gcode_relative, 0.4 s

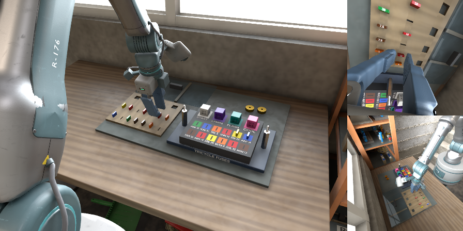R 587 123 55, 19 -1 -98, 98 0 19, 23. Base. Camera -29 -254 559, 71 37 -60, 44 -90 -4

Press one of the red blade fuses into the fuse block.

G91 G1 X-0.2 Y-1.0 Z-0.6
